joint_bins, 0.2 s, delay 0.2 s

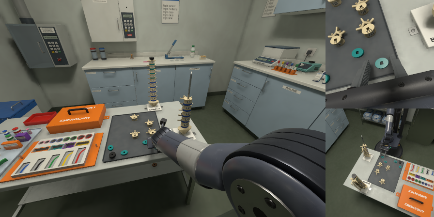R joints -13 5 115 -24 24 33, 472 62 48, 64 -1 -77, -2 -100 0, 44. Torso joints 232. Base. Head -12 32. Camera 28 134 540, 83 -18 -53, -21 -98 0

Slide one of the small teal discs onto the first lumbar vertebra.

129 134 130 120 121 136 102 128 128 128 128 128 128
